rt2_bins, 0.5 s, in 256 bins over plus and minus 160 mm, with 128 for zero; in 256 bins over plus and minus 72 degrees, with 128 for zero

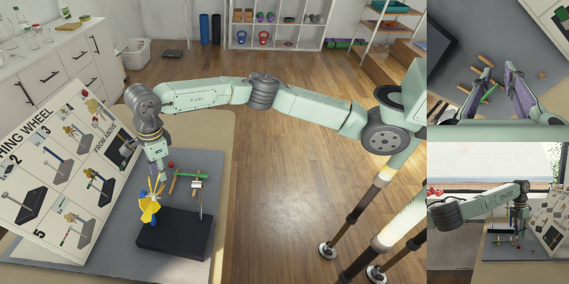R 769 350 875, 1 0 -100, 87 -49 1, 27. Base. Camera 401 677 1405, 36 -65 -67, -88 -47 -1

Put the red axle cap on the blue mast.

0 129 119 135 128 128 128 198 128 128 128
